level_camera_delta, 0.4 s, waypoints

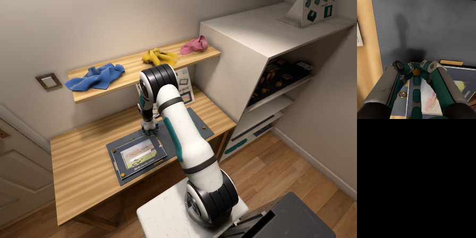R -183 866 602, 0 100 0, -28 0 -96, 15, tips 0 -15 147, 15 -5 147, 10 12 147, -9 13 146, -15 -4 147. Base. Head -32 50. Camera 911, 0 77 64, 100 0 0

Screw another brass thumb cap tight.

R500500500500597500485t500521487i473510480m482479481r514478482l526507481 B500500500 E501500
